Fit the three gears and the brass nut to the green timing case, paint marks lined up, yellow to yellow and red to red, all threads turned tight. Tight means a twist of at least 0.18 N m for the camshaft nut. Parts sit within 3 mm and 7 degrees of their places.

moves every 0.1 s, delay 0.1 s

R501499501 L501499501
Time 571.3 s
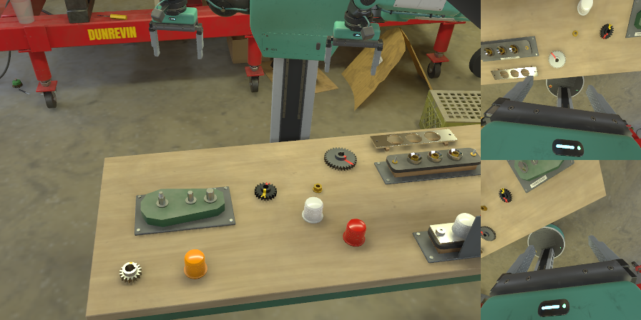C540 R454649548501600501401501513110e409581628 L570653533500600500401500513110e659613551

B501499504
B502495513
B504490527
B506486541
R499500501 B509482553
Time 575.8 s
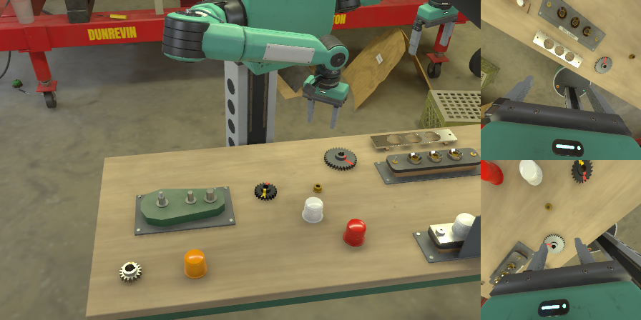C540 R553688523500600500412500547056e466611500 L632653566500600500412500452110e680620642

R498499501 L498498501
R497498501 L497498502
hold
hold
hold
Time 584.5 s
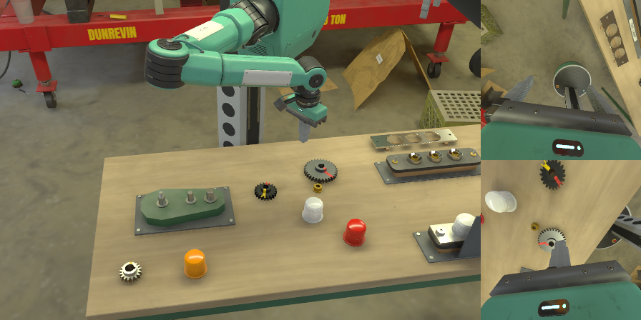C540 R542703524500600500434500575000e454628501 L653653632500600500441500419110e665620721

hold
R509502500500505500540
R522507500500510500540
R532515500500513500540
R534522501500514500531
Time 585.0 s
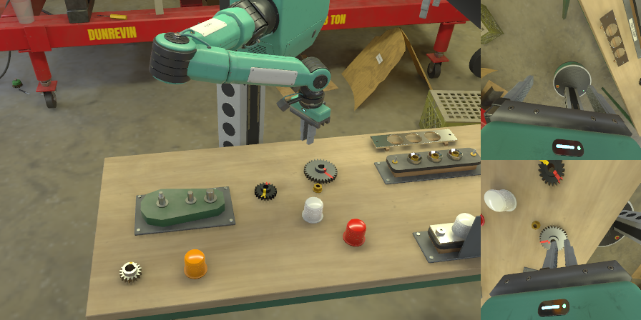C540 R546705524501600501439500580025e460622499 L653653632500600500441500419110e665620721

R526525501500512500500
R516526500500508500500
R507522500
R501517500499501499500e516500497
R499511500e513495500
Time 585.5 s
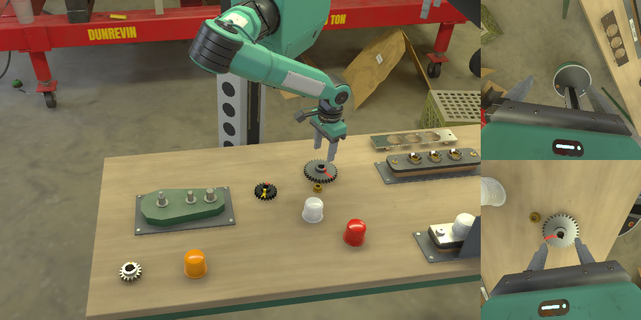C540 R558717524499600501454499589056e483615494 L653653632500600500441500419110e665620721

R499506501e512493501
R500502501
hold
R499500500
R499500500
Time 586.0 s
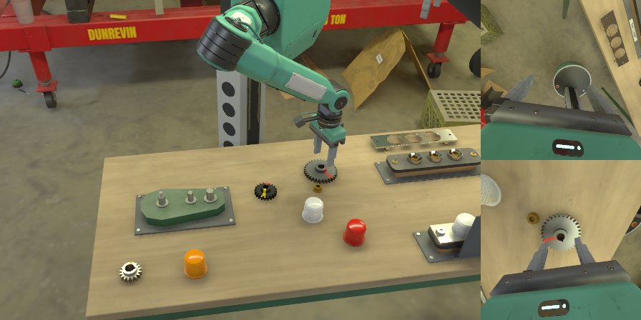C540 R558721524500600500454500589056e487613494 L653653632500600500441500419110e665620721

hold
hold
hold
R497509501
R496519500
R497522500e518502498
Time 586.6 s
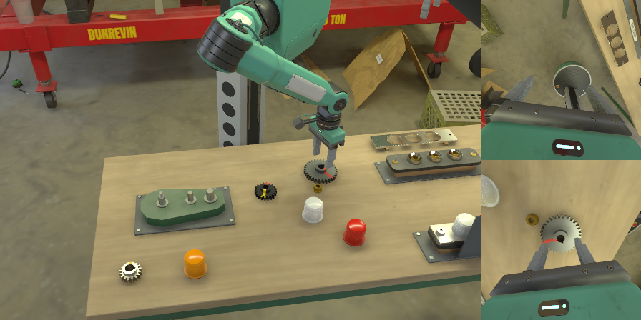C540 R557723524500600500454500589056e487613494 L653653633500600500441500419110e665620721

R498518500e522495500
R499511501e518495501
R499504501e508499500
R499501501e504501500
Re503501500
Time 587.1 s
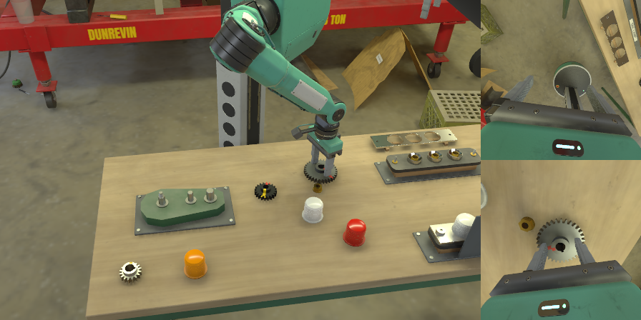C540 R557730524500600500454500589056e494613494 L653653633500600500441500419110e665620721

R499500500
hold
hold
hold
R499499501500500500460
R499499501500500500460
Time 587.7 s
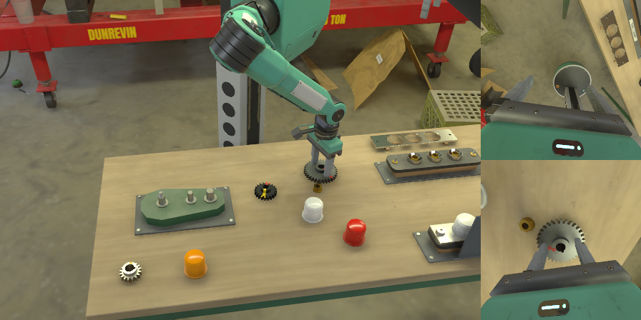C540 R557731523500600500454500589056e494613494 L653653632500600500441500419110e665620721

R499499501500500500460
R499499501500500500465
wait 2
R499493501
R499483501
R499467500
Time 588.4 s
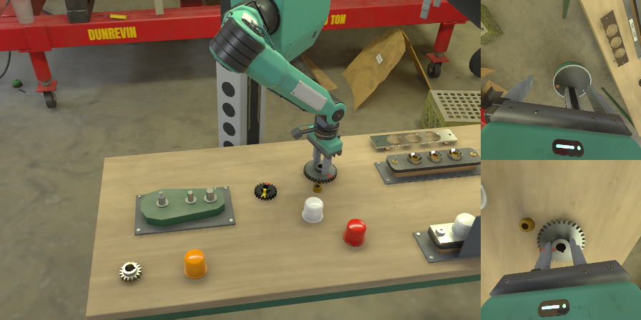C540 R557730524500600500454500589036e494613494 L653653632500600500441500419110e665620721

R498451500
R489444497500498500500e458486513
R475447492499494500500e438500514
R468461489500492500500
R470480490500492500500
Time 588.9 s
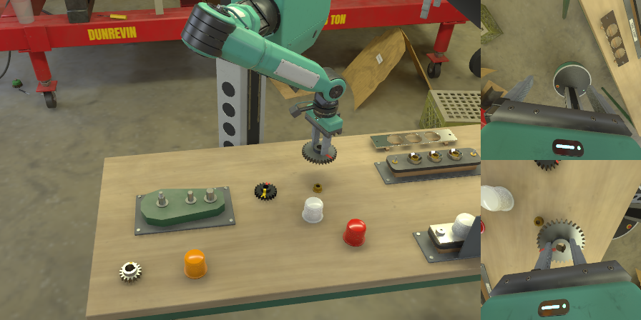C540 R552708522500600500451500587036e474607499 L653653633500600500441500419110e665620721

R475493491500493500500
R477496492499494501500
R477495492500494501500e462546508
R478496494500494500500e462576509
R482498496500494499500e470602511
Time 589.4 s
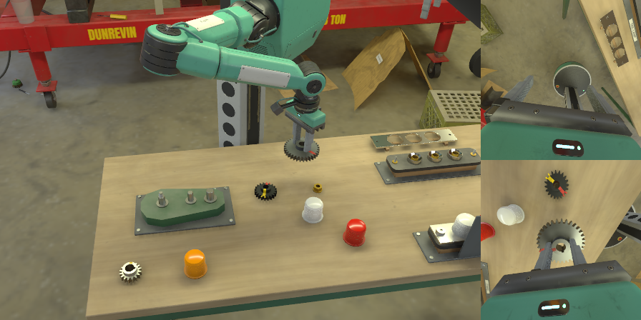C540 R539703516499600500440500580036e449624504 L653653632500600500441500419110e665620721

R484499496500495500500e481595514
R483499495500497501500e488566516
R484497495499497500500e491541516
R484497496499497500500
R484497496500496500500
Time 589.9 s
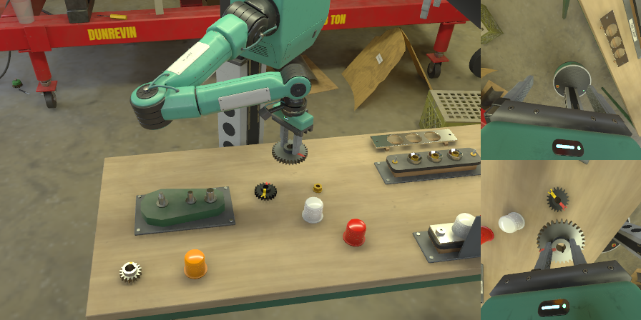C540 R530703513500600500434500575036e439666511 L653653632500600500441500419110e665620721

R484498495500496500500
R481497493500495500500
R468497489500492501500
R452498484500488501500e474524539
R441498481500485500500e463505546
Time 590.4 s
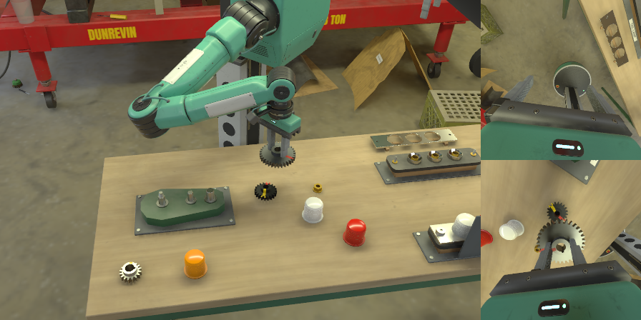C540 R520703509500600500427500568036e434681522 L653653632500600500441500419110e665620721

R437497479499484500500e458485545
R438497478499484501500e464484542
R440497478499484501500e475495538
R440496478500484501500e483502534
R439497478500484501500e487504530
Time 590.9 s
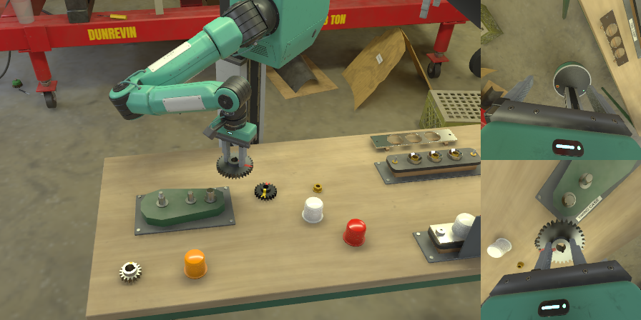C540 R489703498501600500411501545036e416680545 L653653632500600500441500419110e665620721

R440497479500484501500e489500525
R441497480499485500500e491497521
R447496481499486500500
R453497484499488501500
R461499487500490501500
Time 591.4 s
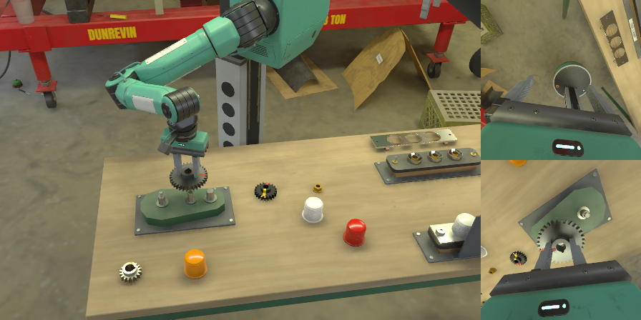C540 R459703486501600500402501519036e410681559 L653653632500600500441500419110e665620721

R468500489500492501500
R477502492499494500500e499500503
R484503495499495500500e502506502
R492503498e503506499
R497501500
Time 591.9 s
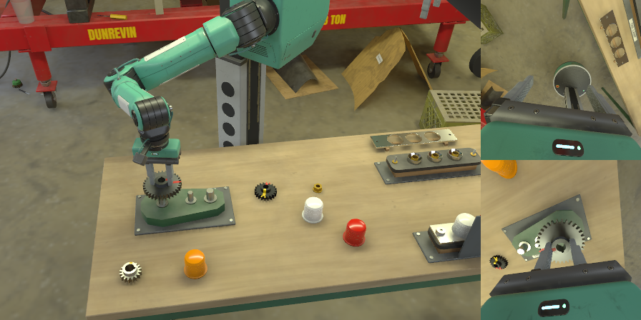C540 R444706481500600500400500505036e409680562 L653653632500600500441500419110e665620721

R500499501
R500498502
hold
hold
hold
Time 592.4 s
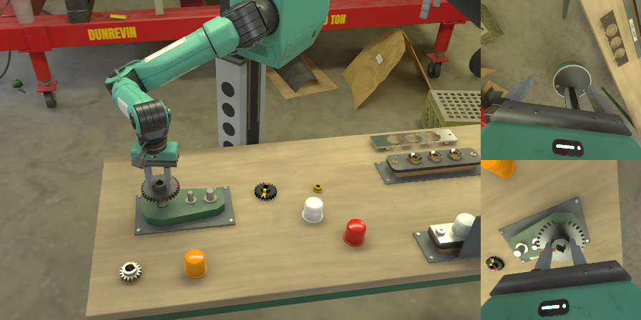C540 R443707480500600500400500505036e410681562 L653653632500600500441500419110e665620721

hold
hold
R501496502
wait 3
R499501503
R498505504500499500500
R498506504
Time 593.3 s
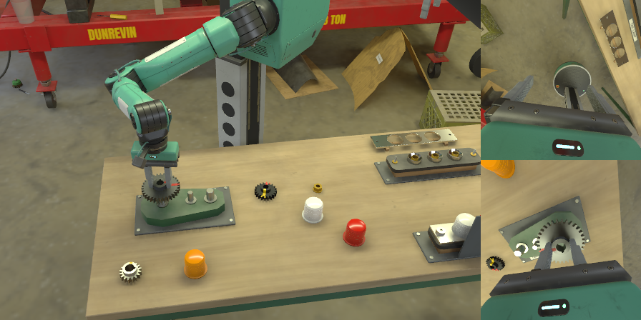C540 R443708481500600500400500505036e410681562 L653653632500600500441500419110e665620721

R499505503
R500505502
R500505502
R500506501
R500507501
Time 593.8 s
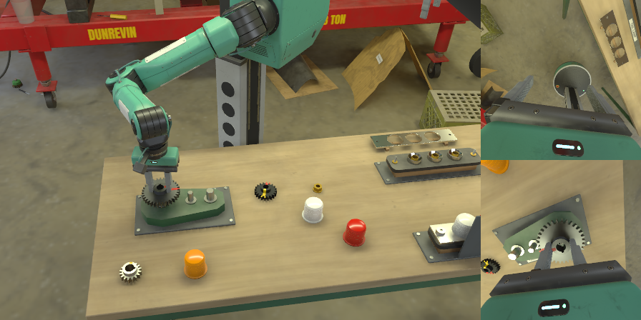C540 R443713481500600500400500504036e409682564 L653653632500600500441500419110e665620721

R500508502
R500509502
R500509501
R500508502
R500504502
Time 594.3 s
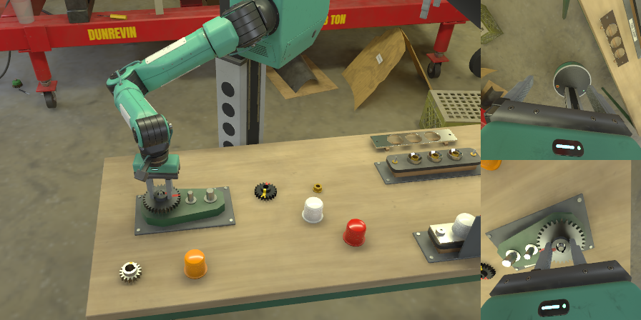C540 R443719481500600500400500504036e410684566 L653653632500600500441500419110e665620721

R500500501
R500499501
hold
hold
R500501501500500500514
hold
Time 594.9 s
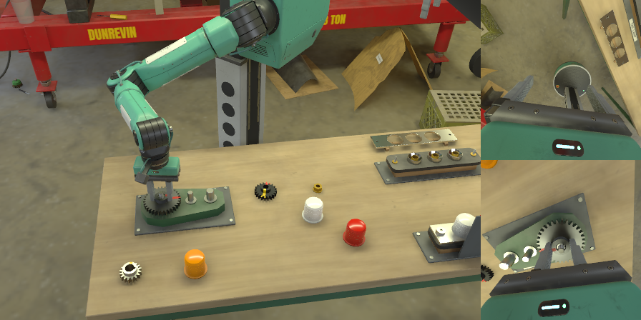C540 R443720481500600500400500504036e410684566 L653653632500600500441500419110e665620721

hold
hold
R499494501
R499483501
R498472495500505500500
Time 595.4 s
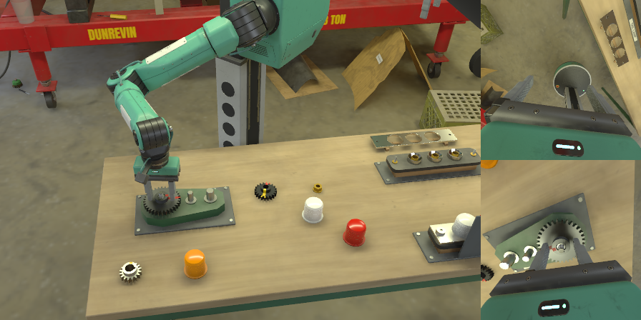C540 R443719481500600500400500504050e410684566 L653653632500600500441500419110e665620721

R496466485500514500500e504494478
R493470472500524500500e508495469
R490483462500532500500
R488493456500536500500
R488498455499538501500
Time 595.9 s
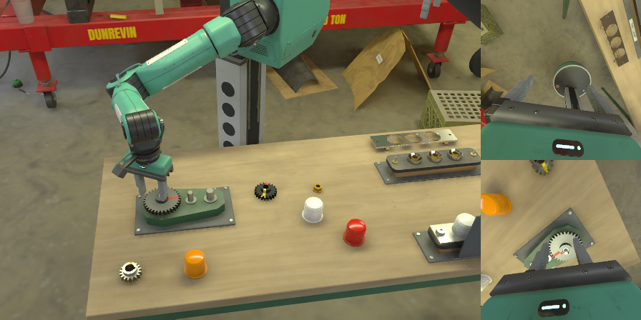C540 R440707468500600500409500540050e412681554 L653653632500600500441500419110e665620721

R488499455499539501500
R488499455499539500500
R489499456499538500500
R489498456499537501500
R489502460499534501500
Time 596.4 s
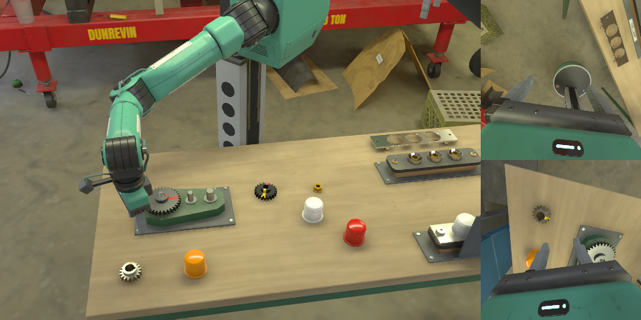C540 R434707444500600500456500590050e420675535 L653653632500600500441500419110e665620721

R490510465499530500500
R492518474499523500500
R495523484499514501500
R497524493499507501500
R498520498
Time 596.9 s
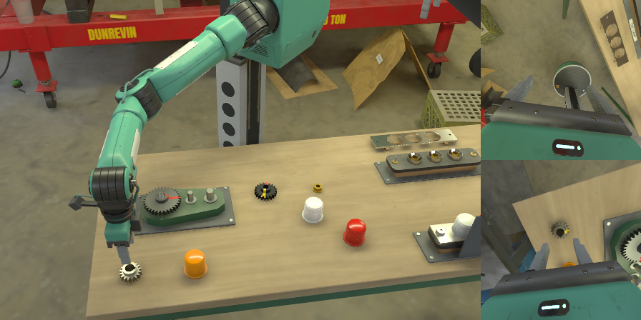C540 R431715429500600501496499600050e428668522 L653653632500600500441500419110e665620721

R499513501
R500507502
R500503501
R500501501
hold
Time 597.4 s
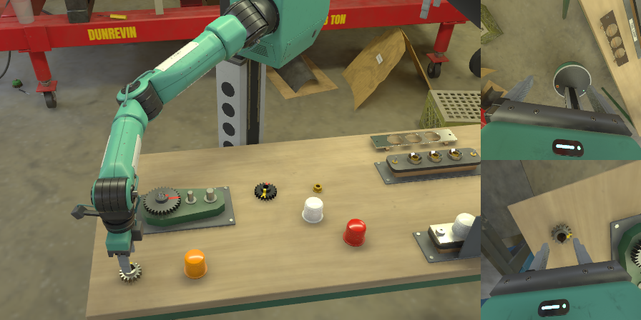C540 R430721429500600500497500600050e428669522 L653653632500600500441500419110e665620721

hold
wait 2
R498509503500500500505
R497518504
R497521503
R498516502
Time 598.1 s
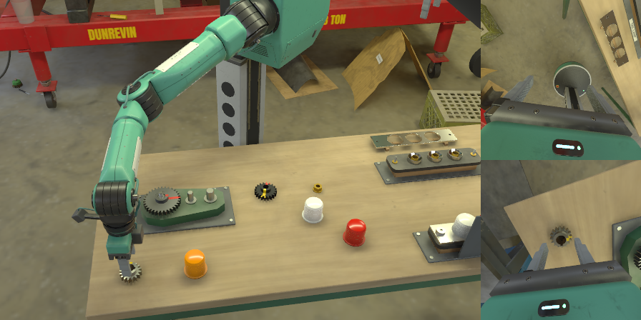C540 R430725430500600500497500600055e428670522 L653653632500600500441500419110e665620721

R499510502
R500504502
hold
hold
hold
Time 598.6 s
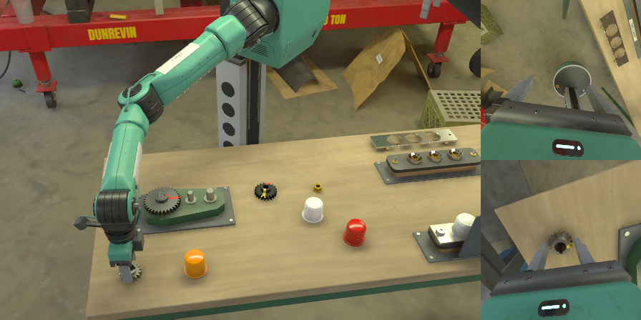C540 R429730430500600500497500600055e429671523 L653653632500600500441500419110e665620721

R500498501499500500460
R500498501500500500460
R500499501500500500460
R500499501500500500466
hold
hold
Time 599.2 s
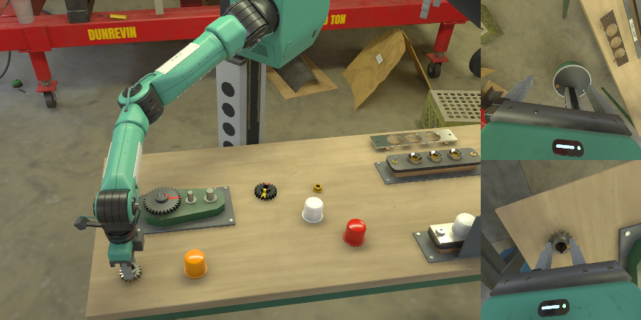C540 R429730430500600500497500600034e429671523 L653653632500600500441500419110e665620721

R500492501e501502500
R500481502
R501466502
R501452503500499500500
R507446510500492500500
R517449521500482500500
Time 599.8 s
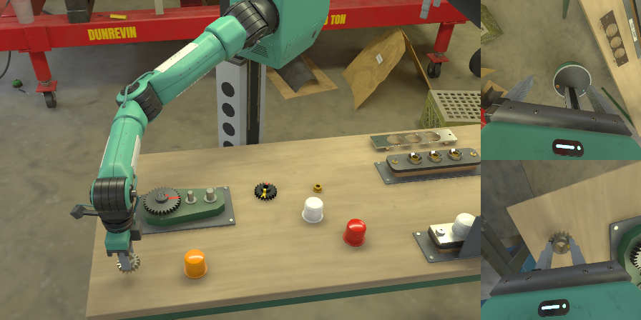C540 R430718430500600500496500600034e428669523 L653653632500600500441500419110e665620721

R526463533500472500500
R532480541500465500500
R535495545501461500500
R538500547501459500500
R538500547501459499500
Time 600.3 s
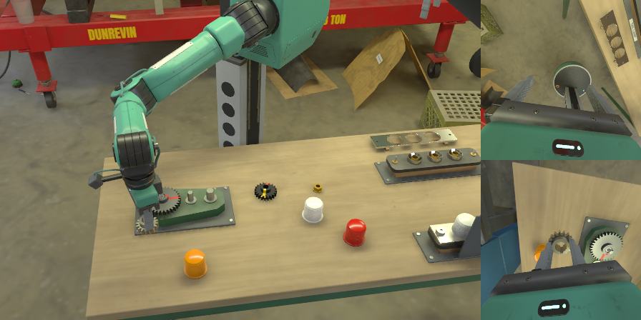C540 R443703446499600499449501586034e421674533 L653653632500600500441500419110e665620721

R538500547501460499500
R538500546501460500500
R537500546501459500500
R535500544501462500500
R532501540501466499500
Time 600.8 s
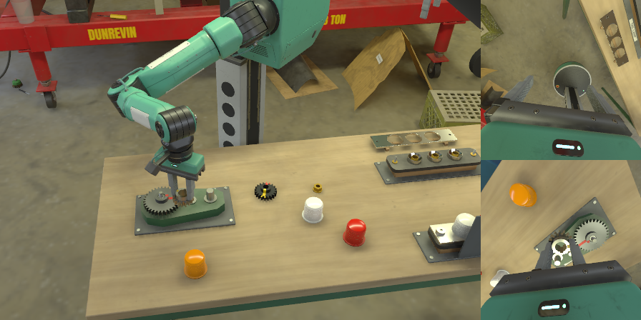C540 R462703469499600499405500531034e416678544 L653653632500600500441500419110e665620721

R527503534501471499500
R522508528501475500500
R516511520500483500500
R509513512500490499500
R504512506
